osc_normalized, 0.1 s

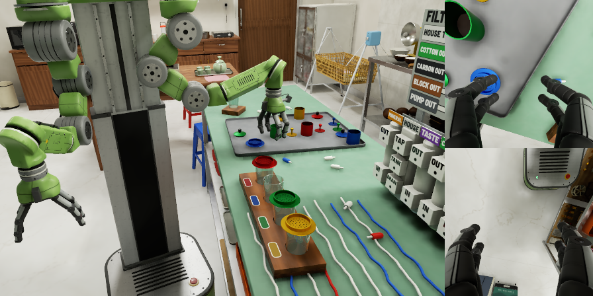R 357 -287 58, 0 0 -100, 0 100 0, 126, tips 18 -74 147, 18 74 147, -18 74 147, -18 -74 147. L 143 508 84, 1 0 -100, 99 15 1, 73, tips 19 44 146, 18 -44 147, -18 -44 146, -18 44 146. Base. Camera 1167 -124 579, -84 34 -42, 39 92 -4

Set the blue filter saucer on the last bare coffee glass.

[-0.002, -0.001, 0.000, 0.000, 0.000, 0.000, -1.00, 0.000, 0.000, 0.000, 0.000, 0.000, 0.000, 0.000, 0.000, 0.000, 0.000, 0.000, 0.000, -0.116, -0.048, -0.031, 0.003, -0.004, 0.098, -0.16, 0.000, 0.000, 0.000, 0.000, 0.000, 0.000, 0.000, 0.000, 0.000, 0.000, 0.000, 0.000, 0.000, 0.000, 0.000]
